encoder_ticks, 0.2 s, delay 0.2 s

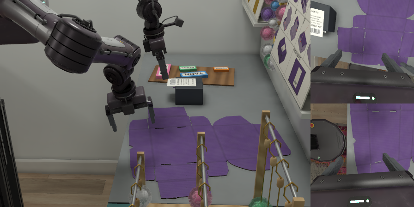R joints 69 51 -104 117 -48 -26 53, 382 -107 128, 16 26 -95, 99 1 17, 110. L joints 86 29 -97 100 -77 -17 161, 493 82 226, 21 0 -98, 0 -100 0, 110. Torso joints 849. Base. Camera 375 -1269 767, 6 89 -44, 100 -7 -2
2838,2625,860,3380,1503,1755,2648,110,3022,2375,941,3188,1167,1854,3877,110,849,0,0,2048

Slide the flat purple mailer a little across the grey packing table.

2839,2620,860,3379,1499,1754,2652,110,3022,2379,942,3189,1169,1854,3872,110,849,-9,-45,2047
